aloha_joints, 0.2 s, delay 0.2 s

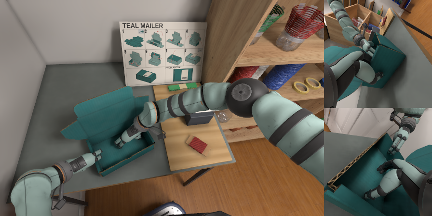R joints 85 18 -121 60 -15 26 80, 488 26 14, 10 1 -99, -4 100 1, 69, tips 13 -2 104, 17 79 105, 4 80 105. L joints 14 16 -1 90 89 -84 -62, 469 164 39, 39 -22 -90, -11 95 -28, 4, tips 10 -33 101, 18 -48 103, 4 -50 103. Torso joints 345. Base. Camera 230 78 654, 47 -32 -82, -43 -90 11
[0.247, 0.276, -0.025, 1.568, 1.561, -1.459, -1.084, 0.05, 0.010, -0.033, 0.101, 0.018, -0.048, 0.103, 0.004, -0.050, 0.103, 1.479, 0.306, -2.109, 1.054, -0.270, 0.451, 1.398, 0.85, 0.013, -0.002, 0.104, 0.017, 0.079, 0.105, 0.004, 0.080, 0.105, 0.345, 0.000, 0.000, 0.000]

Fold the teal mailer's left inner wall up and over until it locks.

[0.254, 0.277, -0.008, 1.541, 1.619, -1.460, -1.121, 0.00, 0.014, -0.058, 0.089, 0.016, -0.030, 0.096, 0.004, -0.039, 0.100, 1.444, 0.295, -2.097, 1.018, -0.278, 0.468, 1.367, 0.67, 0.014, 0.011, 0.105, 0.019, 0.072, 0.106, 0.004, 0.079, 0.105, 0.345, 0.000, 0.000, 0.001]
